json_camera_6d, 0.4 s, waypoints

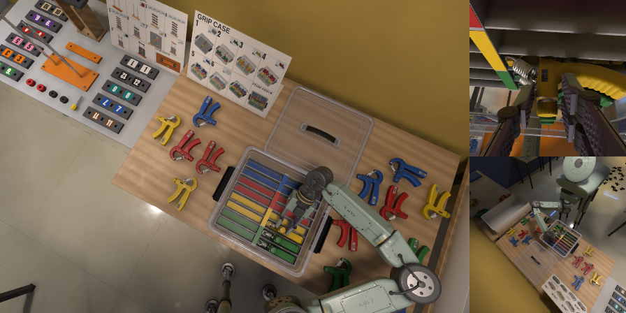R 185 258 959, -36 77 53, 89 46 -5, 29. Base. Camera 1090, 0 -24 -97
{"arm": {"position": [0.185, 0.258, 0.959], "rotation": [0.283, -0.452, 0.846, 0.888, 0.457, -0.052], "gripper": 0.029}, "base": [0.000, 0.000, 0.000]}

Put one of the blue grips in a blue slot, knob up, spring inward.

{"arm": {"position": [0.185, 0.256, 0.952], "rotation": [0.281, -0.454, 0.846, 0.889, 0.454, -0.052], "gripper": 0.036}, "base": [0.000, 0.000, 0.000]}
